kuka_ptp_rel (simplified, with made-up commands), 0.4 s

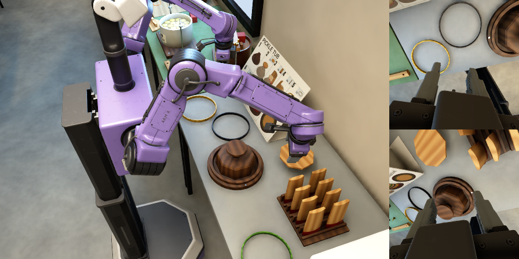R joints 155 -6 -19 100 59 -75 5, 520 -271 281, 11 32 -94, -30 -89 -34, 63. L joints 150 37 45 113 -22 -89 57, 430 156 297, 0 0 -100, -37 -93 0, 45. Torso joints 805. Base. Camera 101 -835 1084, 13 67 -73, 97 -24 -5

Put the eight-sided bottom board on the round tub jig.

R: PTP_REL {A1 -2.47, A2 7.75, A3 5.16, A4 8.55, A5 14.53, A6 18.87, A7 -13.74}
R: GRIP(47.0)
L: PTP_REL {A1 -1.59, A2 6.79, A3 0.00, A4 8.32, A5 -7.38, A6 1.61, A7 -9.82}
L: GRIP(30.0)
